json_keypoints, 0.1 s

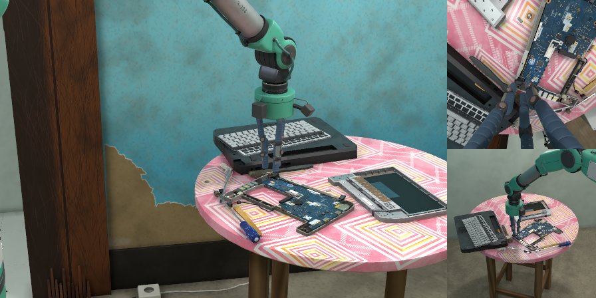R 797 480 48, 1 -1 -100, 14 -99 1, 23. Camera 347 -1217 821, 17 91 -39, 98 -18 1
{"arm": {"points": [795.9, 481.1, 168.2, 793.9, 501.7, 48.0, 800.1, 459.1, 48.3]}}

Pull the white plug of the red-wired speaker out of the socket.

{"arm": {"points": [799.9, 491.3, 171.4, 795.2, 512.0, 51.3, 804.0, 469.9, 51.4]}}
